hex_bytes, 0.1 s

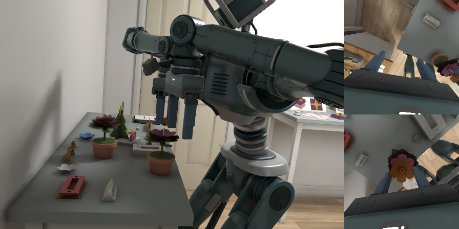R -3 192 891, 0 100 0, 43 0 90, 59. L 31 160 654, 0 100 -1, -34 1 94, 86. Base. Camera 367, 2 20 98, 100 -9 0

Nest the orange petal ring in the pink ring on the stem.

7F87FC8288038007E477580080080080080080038D800800800
